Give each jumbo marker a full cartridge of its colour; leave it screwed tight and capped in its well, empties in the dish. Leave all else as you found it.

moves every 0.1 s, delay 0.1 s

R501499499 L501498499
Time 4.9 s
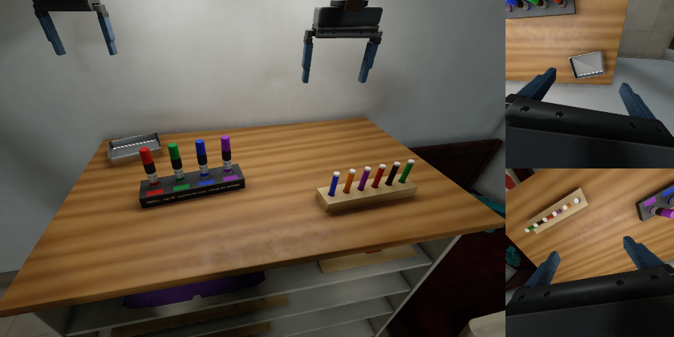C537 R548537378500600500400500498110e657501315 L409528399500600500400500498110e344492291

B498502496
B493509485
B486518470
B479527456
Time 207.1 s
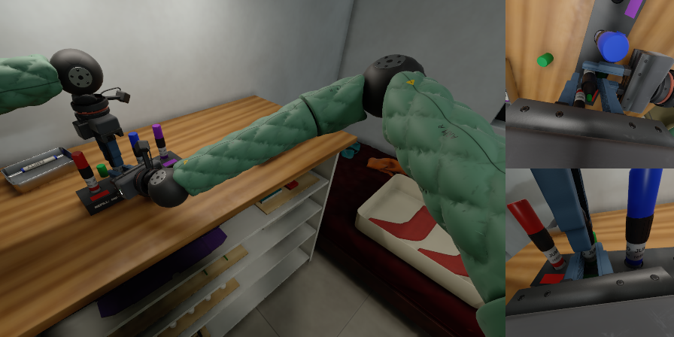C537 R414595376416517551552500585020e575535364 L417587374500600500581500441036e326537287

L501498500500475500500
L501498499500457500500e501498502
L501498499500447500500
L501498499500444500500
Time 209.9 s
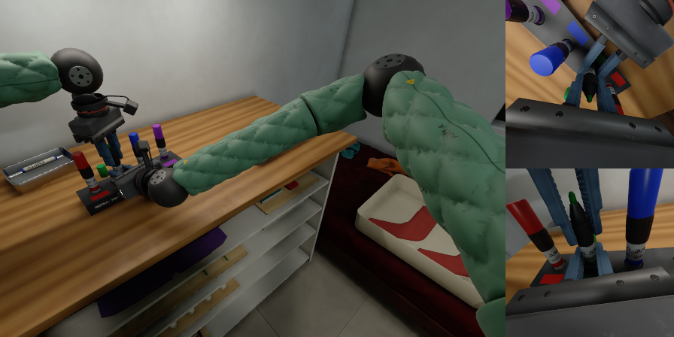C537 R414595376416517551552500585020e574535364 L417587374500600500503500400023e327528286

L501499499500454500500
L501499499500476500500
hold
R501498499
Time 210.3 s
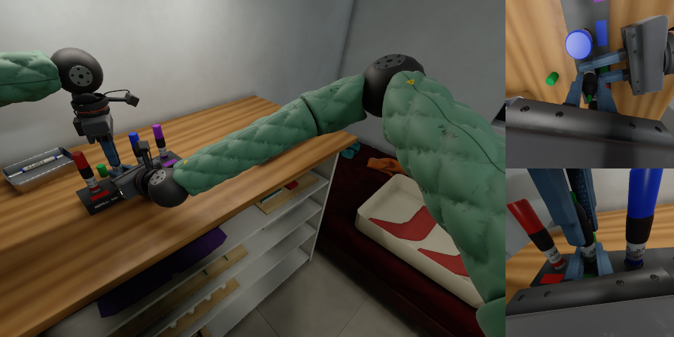C537 R414595376416517551552500585020e574535364 L417587374500600500544500410023e327527286

hold
L501499499500501500511
L501499499500503500500
L501499499500514500500
L501498499500534500500e501503504
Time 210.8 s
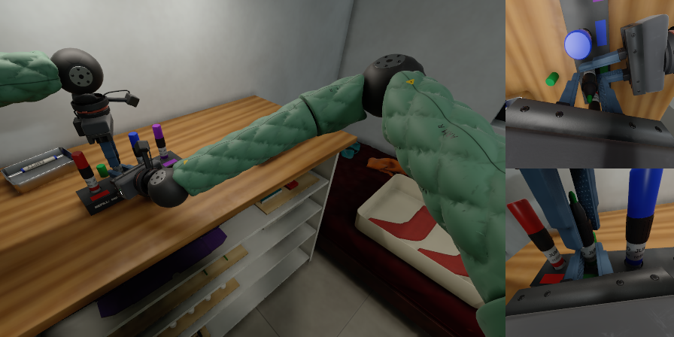C537 R414595376416517551552500585020e574535364 L417587374500600500536500407034e327527286

L501498499500549500500
L501498499500555500500e501504504
L501498499500555500500
L501498499501556500500e501503503
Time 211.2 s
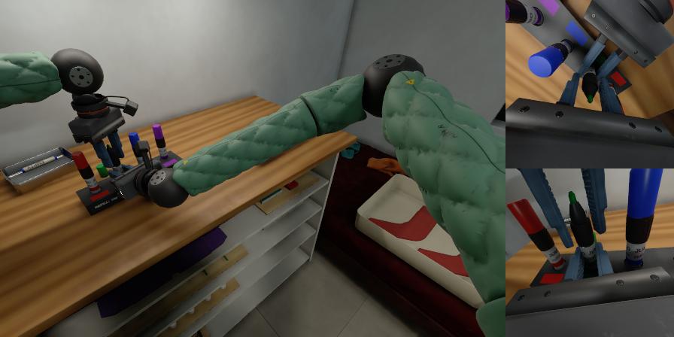C537 R414595376416517551552500585020e574535364 L417587374500600500463500407034e327529286

L501498499500557500500
L501498499500555500500
L501499499500555500500e501505504
L500498499500556500500
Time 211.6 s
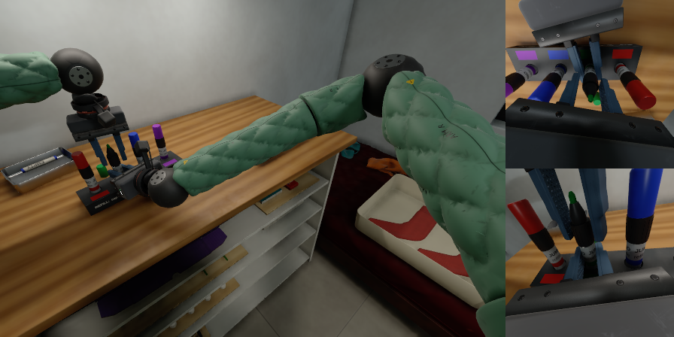C537 R414595376416517551552500585020e574535364 L417587374500600500407500464034e326530286

L501498499500555500500
L501499499500555500500e501504504
L501498499500555500500
L501497499500556500500
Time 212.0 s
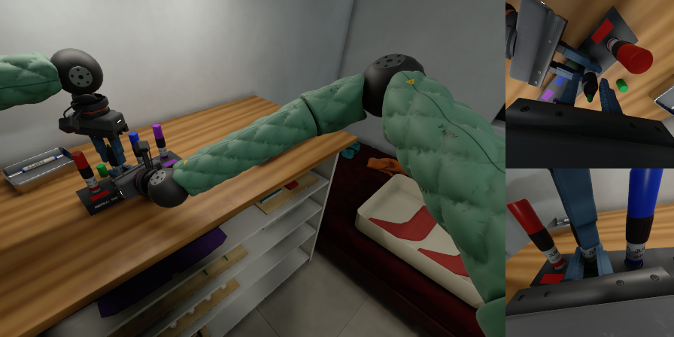C537 R414595376416517551552500585020e574535364 L417587374500600500410500543034e326532286

L501498499500555500500e501505504
L501499499500556500500
L501498499501556500500e501503503
L501499499501555500500
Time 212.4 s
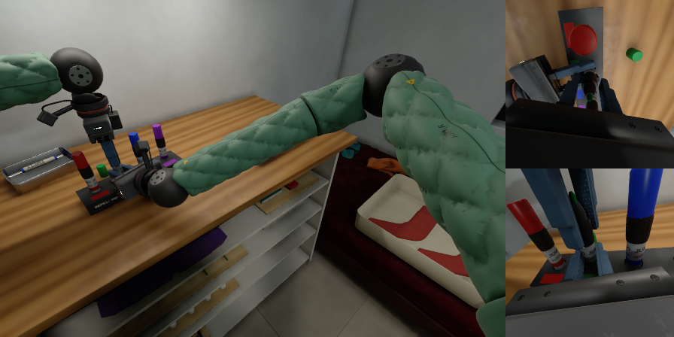C537 R414595376416517551552500585020e574535364 L417587374500600500469500595034e326533286

L501498499500555500500
L501498499500556500500e501505504
L501498499500556500500
L501498499501555500500e501503503
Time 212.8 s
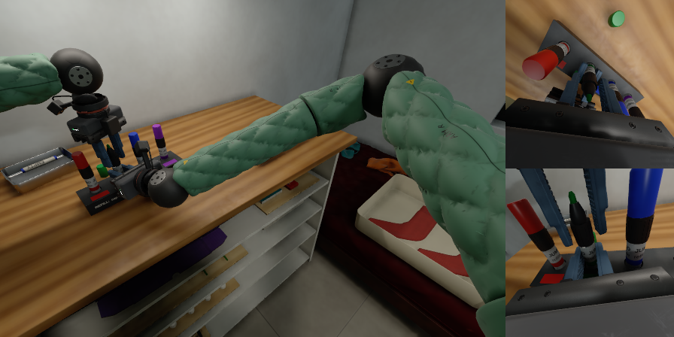C537 R414595376416517551552500585020e574535364 L417587374500600500547500588034e326535287

L501499499501556500500
L500498499500555500500e502502504
L500499499500556501500
L501498500501555500500
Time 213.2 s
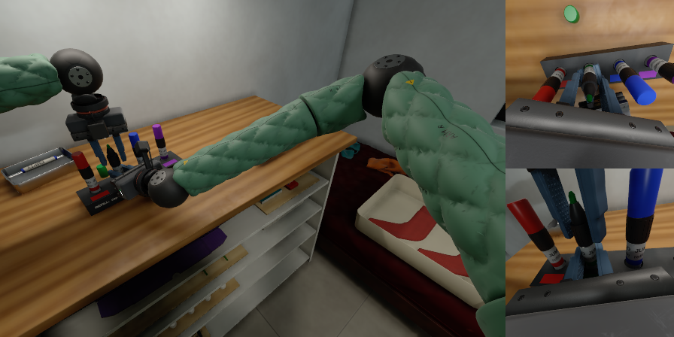C537 R414596376416517551552500585020e574535364 L417587374500600500596500526034e326536287

L501499499500556500500e501506504
L501498499500556500500
L502498499500553500500e501501503
L501498499500536500500
